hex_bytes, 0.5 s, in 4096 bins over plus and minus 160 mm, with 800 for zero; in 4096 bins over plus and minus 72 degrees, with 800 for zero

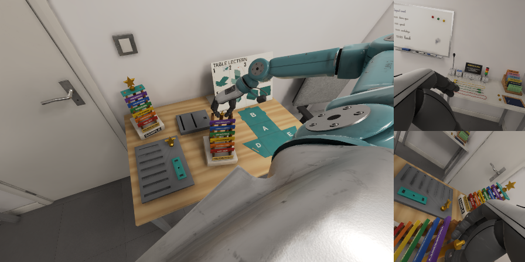R 109 457 464, 0 100 0, -100 0 8, 18, tips 15 30 124, 21 63 125, 4 63 125. L -593 135 -139, -61 64 46, 63 4 77, 96, tips 15 12 123, 21 -106 124, 4 -106 125. Base. Head -42 51. Camera 1480, 0 77 63, 100 0 0

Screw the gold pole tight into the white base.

7F87FE8057F980372FE9B7FE8388008007CC8007FF7CB800800800800800800800000800800800800800800800800800800800800800800
